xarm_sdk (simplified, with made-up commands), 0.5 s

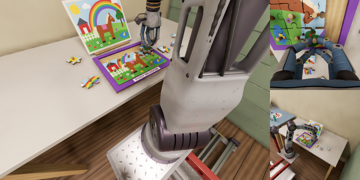R 687 -230 53, 0 0 -100, 100 -1 0, 8, tips 18 -13 147, 18 11 146, -18 8 146, -18 -5 146. Base. Camera 301 146 328, 49 -36 -79, -59 -81 0
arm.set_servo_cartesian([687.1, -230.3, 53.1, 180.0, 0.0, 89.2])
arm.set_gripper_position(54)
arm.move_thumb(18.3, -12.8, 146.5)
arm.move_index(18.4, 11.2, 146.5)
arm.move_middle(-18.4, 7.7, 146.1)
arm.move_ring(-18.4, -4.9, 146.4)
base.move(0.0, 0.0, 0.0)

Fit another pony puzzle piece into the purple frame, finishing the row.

arm.set_servo_cartesian([688.2, -229.9, 46.8, 179.9, 0.1, 89.7])
arm.set_gripper_position(0)
arm.move_thumb(18.3, -9.5, 145.2)
arm.move_index(18.4, 6.0, 144.4)
arm.move_middle(-18.4, 3.4, 144.1)
arm.move_ring(-18.4, -0.5, 144.4)
